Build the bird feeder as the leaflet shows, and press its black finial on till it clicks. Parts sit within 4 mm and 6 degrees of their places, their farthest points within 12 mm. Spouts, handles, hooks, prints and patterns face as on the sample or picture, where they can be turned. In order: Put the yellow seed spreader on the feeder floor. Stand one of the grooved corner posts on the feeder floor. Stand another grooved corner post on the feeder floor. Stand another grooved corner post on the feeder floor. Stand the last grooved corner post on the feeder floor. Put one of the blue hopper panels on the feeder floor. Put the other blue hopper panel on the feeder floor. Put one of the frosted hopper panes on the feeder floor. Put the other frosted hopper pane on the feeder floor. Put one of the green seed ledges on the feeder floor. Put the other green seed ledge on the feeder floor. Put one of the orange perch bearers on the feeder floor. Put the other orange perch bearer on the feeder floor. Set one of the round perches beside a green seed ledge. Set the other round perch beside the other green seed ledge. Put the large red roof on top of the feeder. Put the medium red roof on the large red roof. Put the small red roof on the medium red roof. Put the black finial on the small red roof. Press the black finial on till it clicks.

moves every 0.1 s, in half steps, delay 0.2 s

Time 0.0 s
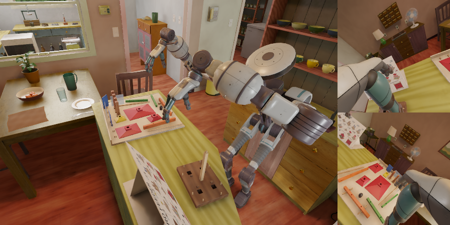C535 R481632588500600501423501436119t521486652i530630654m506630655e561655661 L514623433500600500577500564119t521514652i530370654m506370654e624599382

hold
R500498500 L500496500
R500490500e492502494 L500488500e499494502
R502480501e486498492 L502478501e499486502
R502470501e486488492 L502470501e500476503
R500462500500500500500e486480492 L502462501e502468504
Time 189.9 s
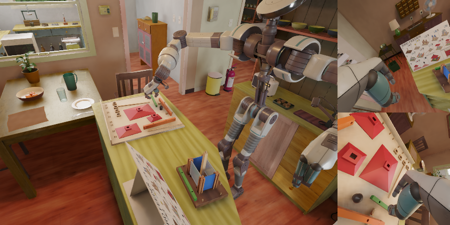C535 R471682580511584553404523484014t521534653i523582655m508554592e529595656 L602616338499600500577500563015t521467653i523417655m508446593e731581389

R488528546503498502500t500500501i500499500m500500501e516502522
R494530518t500501500i500499500
R499520502t500506499i501494499m500500498
Rt499500500i500501501m500500501
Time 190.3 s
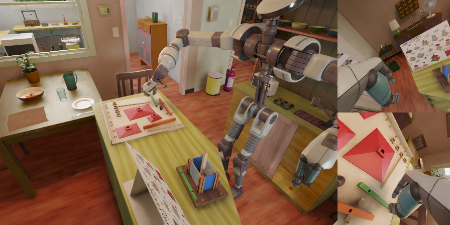C535 R469688588510583555404523484008t522537653i523578654m508554593e533595661 L602616338500600500577500563015t521467653i523417655m508446593e731581389

Rt500498501m500500501
Rt500496501i499505501
hold
hold
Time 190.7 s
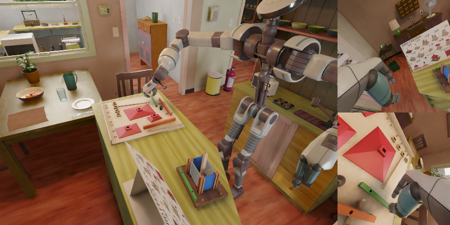C535 R469688588510583555404522484008t521537653i523579655m508554593e532595661 L602616338500600500577500563015t521467653i523417655m508446593e731581389

Rt509484501i504487497
Ri504488497
Rt507484500i504488497
Ri502490497
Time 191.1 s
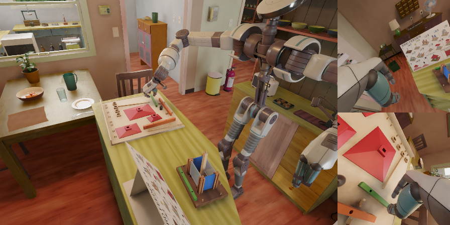C535 R469688588510583555404522484015t528526654i527569653m508554593e532595661 L602616338500600500577500563015t521467653i523417655m508446593e731581389

hold
Ri502495498
Ri501499499
hold
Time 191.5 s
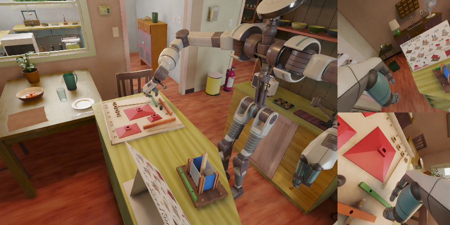C535 R469688588510583555404522484018t530519654i529560650m508554593e532595661 L602616338500600500577500563015t521467653i523417655m508446593e731581389

hold
R500516500
R499532502
R500538500
R500532500
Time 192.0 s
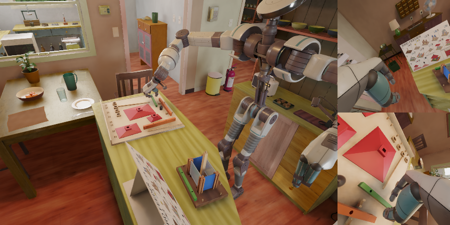C535 R469690588510583555404522484018t530518654i529560649m508554593e532597660 L602616338500600500577500563015t521467653i523417655m508446593e731581389

R500520500
hold
hold
Ri500501501
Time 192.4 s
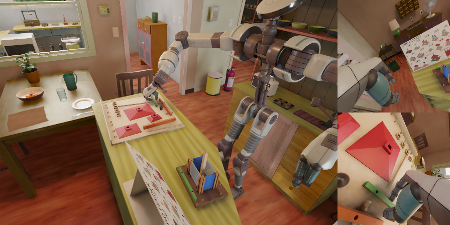C535 R469696588510583555404523484018t530518654i529559649m508554593e532598659 L602616338500600500577500563015t521467653i523417655m508446593e731581389

Rt499514500i500498499
Ri500494496
hold
Rt500507500
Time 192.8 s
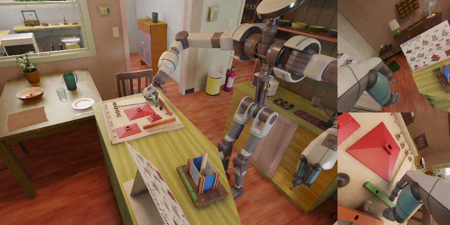C535 R469696588510583555404522484008t529527654i529558648m508554593e532598659 L602616338500600500577500563015t521467653i523417655m508446593e731581389

Rt501510499i500495496
Rt501514498i500493496
Rt501515497i499491494
Rt503515497i499489493
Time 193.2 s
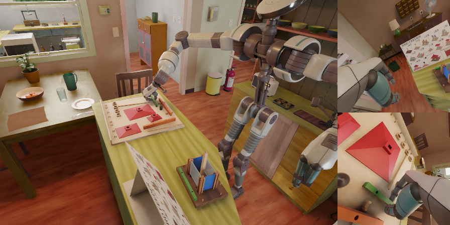C535 R469696588510583555404522484006t529530654i530558647m508554593e532598659 L602616338500600500577500563015t521467653i523417655m508446593e731581389

hold
hold
R502484501
R501466498
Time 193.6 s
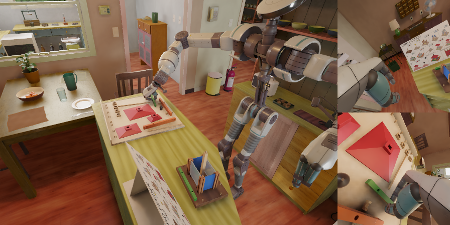C535 R469696588510583555404522483005t530531654i528558646m508554593e532598660 L602616338500600500577500563015t521467653i523417655m508446593e731581389

R504446491500496500500
R514438478500490500500e501476506
R529450447500476500500
R545468419501462498500
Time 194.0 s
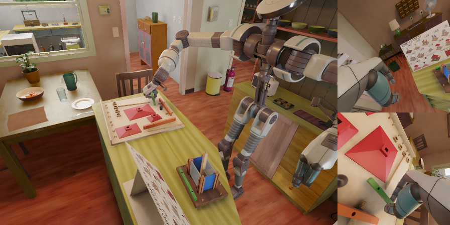C535 R470688587509583555404522481005t532531654i528558646m508554593e533595662 L602616338500600500577500563015t521467653i523417655m508446593e731581389

R555482406501454498500
R554484403500452500500e482498474
R554484403500454500500e478496469
R555484406500454500500e478498466
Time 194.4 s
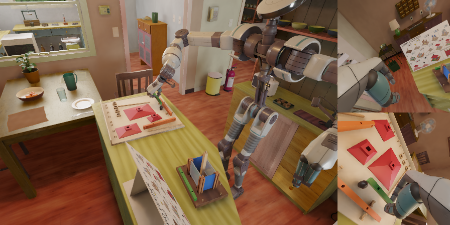C535 R479681569493583555414523455005t532531654i528558646m508554593e530594657 L602616337500600500577500563015t521467653i523417655m508446593e731581389

R555484406498454499500e478500466
R555484406498454499500e477500463
R555484406500454497500e477500461
R552484407498454499500e478498456
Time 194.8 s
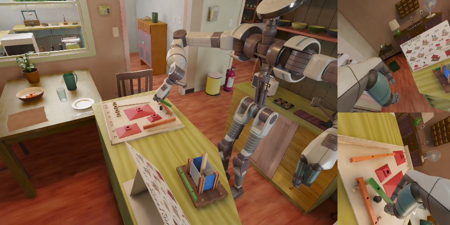C535 R491677546472583548438523425005t532531654i528558646m508554593e524594649 L602616338500600500577500563015t521467653i523417655m508446593e731581389

R552486407498452499500e476498455
R552486409498452499500e477496453
R552484409498454499500
R551482408500454500500
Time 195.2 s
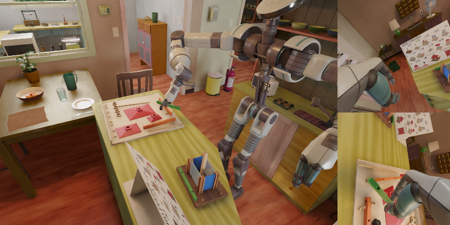C535 R500674527459583537464523409005t532531654i528558646m508554593e519594639 L602616338500600500577500563015t521467653i523417655m508446593e731581389

R552486409501454498500
R551484408498454499500e478488439
R549482407498452499500e479482437
R550484410498452499500e482484434
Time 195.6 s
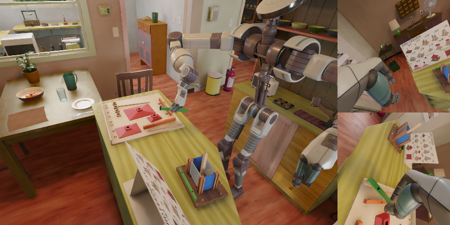C535 R511670506448583522498524403005t532531654i528558646m508554593e514593626 L602616338500600500577500563015t521467653i523417655m508446593e731581389

R551484411498454499500e483484432
R550486410500454497500e484482428
R548484409500452497500e487478423
R548484409498452499500e490478423
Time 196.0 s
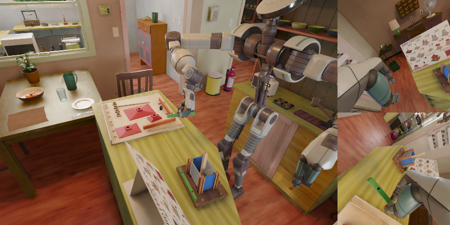C535 R522667485444583502532524408005t532531654i528558646m508554593e510589610 L602616338500600500577500563015t521467653i523417655m508446593e731581389

R548482409498454499500e492476420
R548484409500454500500e496476415
R548484409500454500500e498476412
R546484407498452499500e503480412
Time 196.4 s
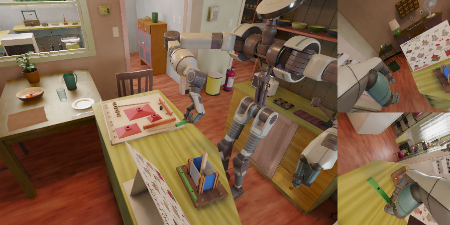C535 R534663462448583481565524428005t532531654i528558646m508554593e508583592 L602616338500600500577500563015t521467653i523417655m508446593e731581389

R545486409500452497500
R544480408498454499500
R546484407500454500500
R548486409500452500500
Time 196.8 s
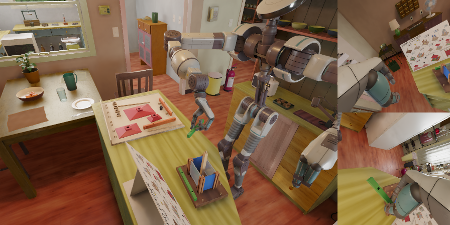C535 R544659440459584464586523455005t532531654i528558646m508554593e509581572 L602616338500600500577500563015t521467653i523417655m508446593e731581389

R546484407500452500500e524528403
R545484406498454499500e532528399
R546482405497454500500e540530395
R546488407499454502500e547532393
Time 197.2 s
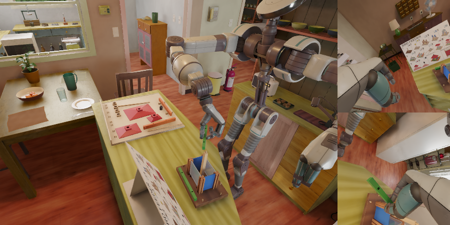C535 R555656420475584452597523488005t532531654i528558646m508554593e515587550 L602616338500600500577500563015t521467653i523417655m508446593e731581389

R542516417499458502500e551538398
R532548429499466502500e552544414
R518578459499480502500e538552449
R505598486e522556481
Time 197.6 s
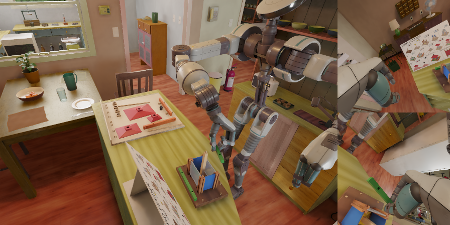C535 R564658403489584447596522516005t532531654i528558646m508554593e526596529 L602616337500600500577500563015t521467653i523417655m508446593e731581389

R498604503e512556497
R498592503e513550500
R499570502e510538500
R502548501
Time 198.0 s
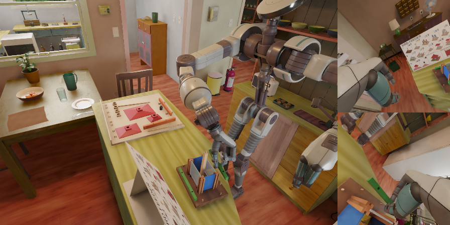C535 R565678399492584446595523522005t532531654i528558646m508554593e530607526 L602616338500600500577500563015t521467653i523417655m508446593e731581389

R502522501
hold
R499500502
hold
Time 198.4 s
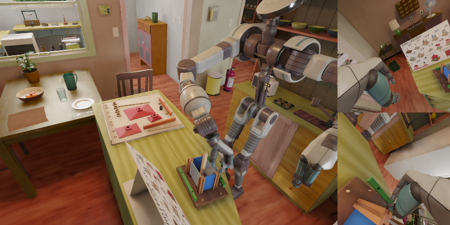C535 R565687399492584446595523522005t532531654i528558646m508554593e531611526 L602616337500600500577500563015t521467653i523417655m508446593e731581389

hold
R500500500500498503500
R500502500501496506500
R503502500500496507500
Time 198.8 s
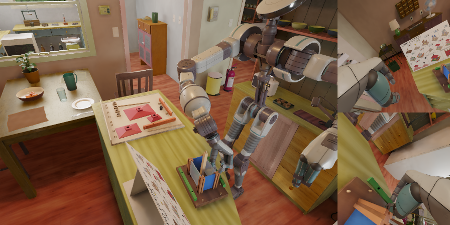C535 R565687400492584446595523522005t532531654i528558646m508554593e531611526 L602616338500600500577500563015t521467653i523417655m508446593e731581389

R502502501500496507500
R502500501498496506500
R500500500499496504500
R500502500501496506500
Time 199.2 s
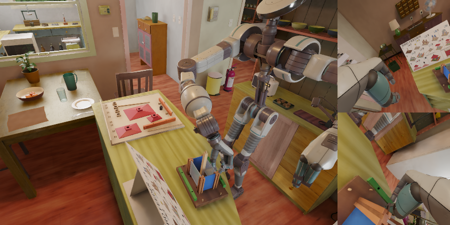C535 R565687400489583445592529525005t532531654i528558646m508554593e531610525 L602616338500600500577500563015t521467653i523417655m508446593e731581389

R500502500500496507500e504504498
R501502498500496507500
R500502500500496507500e503514500
R500500500500496507500
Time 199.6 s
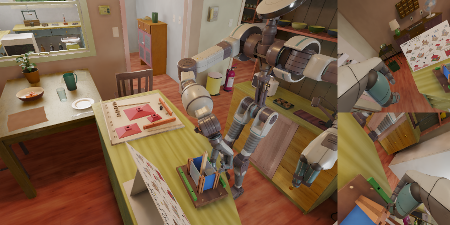C535 R565688400487582445590533528005t532531654i528558646m508554593e532610524 L602616338500600500577500563015t521467653i523417655m508446593e731581389

R500504503499496504500e503516502
R500498500498496506500e505516504
R502504501500496507500
R502508501
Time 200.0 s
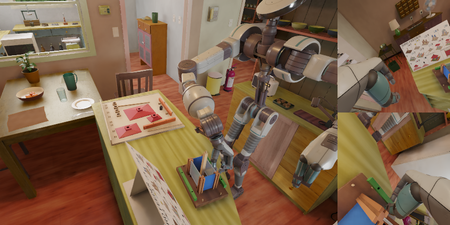C535 R565688400485581444588537531005t532531654i528558646m508554593e532613525 L602616337500600500577500563015t521467653i523417655m508446593e731581389

R500508500500498503500
R500512500
R500512500
R500512500
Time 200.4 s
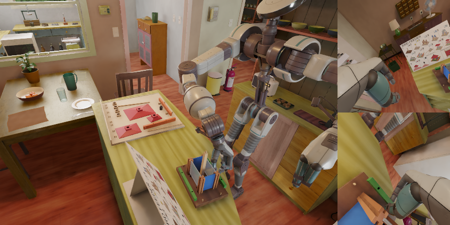C535 R565689400484581444586539532005t532531654i528558646m508554593e533614524 L602616338500600500577500563015t521467653i523417655m508446593e731581389

R500510500
R500498500
hold
hold
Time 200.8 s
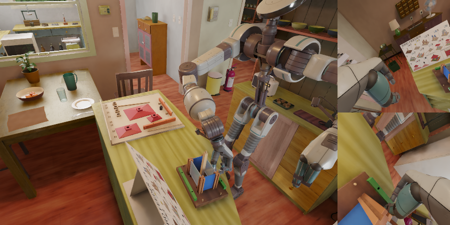C535 R565691400484581444586539532005t532531654i528558646m508554593e533615524 L602616338500600500577500563015t521467653i523417655m508446593e731581389

hold
hold
hold
R500498500502500501500
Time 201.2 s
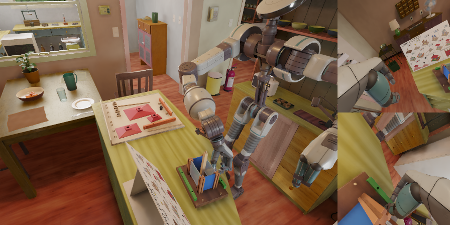C535 R565691400484581444586539532005t532531654i528558646m508554593e533615524 L602616338500600500577500563015t521467653i523417655m508446593e731581389

R500498500503500502500e505502494
R501498498506500502500e510508490
R501500498508500503500e513512490
R501502498e510510490
R501506498e506508495
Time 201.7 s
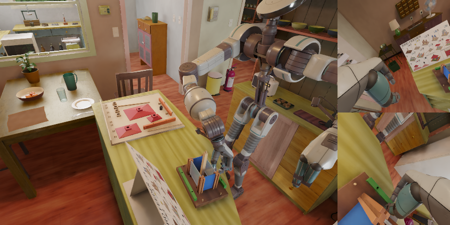C535 R565691400483583446586539533005t532531654i528558646m508554593e535616523 L602616338500600500577500563015t521467653i523417655m508446593e731581389

R500510500502500501500
R500512500
R500512500
R500508500
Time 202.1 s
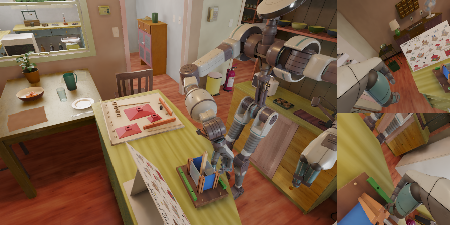C535 R565692400482583448585540534005t532531654i528558646m508554593e536618522 L602616338500600500577500563015t521467653i523417655m508446593e731581389

hold
hold
Rt498501499i500498499
Rt499500500i500499500
Rt501500500i500501500
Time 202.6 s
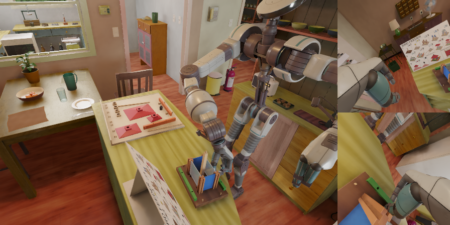C535 R565693400482583448585540534007t532529654i527559647m508554593e536618522 L602616338500600500577500563015t521467653i523417655m508446593e731581389

R500500500t501500500
Ri500501500
Rt500499500i500501500
Rt500497500i500504501
Rt496495499i498517505
Rt493495499i496524506
Rt492498499i496522505
Rt494500500i497514503
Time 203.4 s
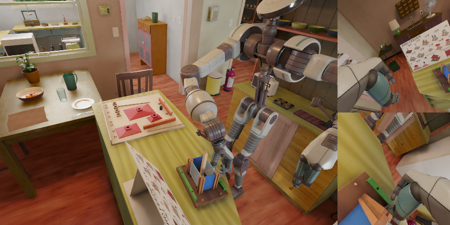C535 R565693400482583448585540534020t529524654i526574651m508554593e536618522 L602616338500600500577500563015t521467653i523417655m508446593e731581389

Rt496502500i498507502
Ri499504501
hold
hold
hold
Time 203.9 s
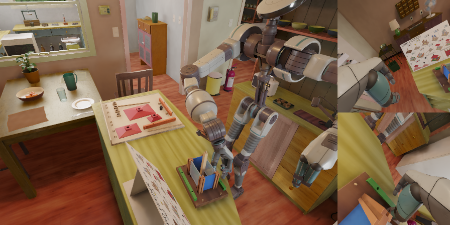C535 R565693400482583448585540534026t522525653i522590655m508554593e536618522 L602616338500600500577500563015t521467653i523417655m508446593e731581389

R500496500
R500482500
R500462500
R500444500
R500430500
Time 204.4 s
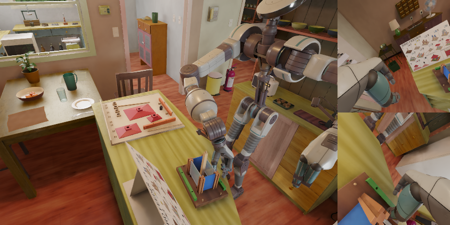C535 R565689400482583448585540534026t522525653i522590655m508554593e535616522 L602616337500600500577500563015t521467653i523417655m508446593e731581389

R500414500e484450498
R495408506500502500500e479446504
R482418524501510498500e471456526
R465446544501520496500e461474549
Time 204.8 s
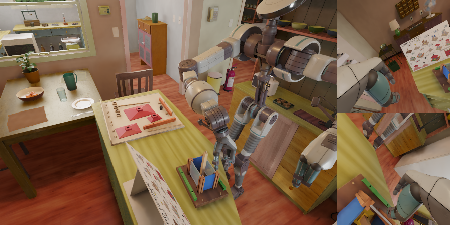C535 R565669401481583448586540533026t522525653i522590655m508554593e532607523 L602616337500600500577500563015t521467653i523417655m508446593e731581389

R451482563501528496500e454492573
R441508576501534496500e452506589
R438518581501536496500e457510595
R439516579499536494500e461508596
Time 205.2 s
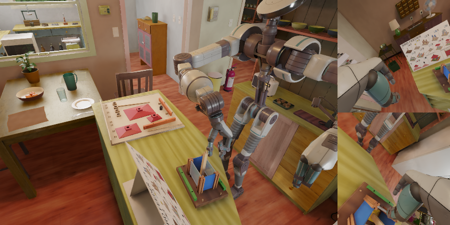C535 R554666415472584454592537512026t522525653i522590655m508554593e522604537 L602616338500600500577500563015t521467653i523417655m508446593e731581389

R440514577499536494500e467506595
R439518579501536496500e471508593
R439516579501536496500e475504591
R440520577502536494500e480506590
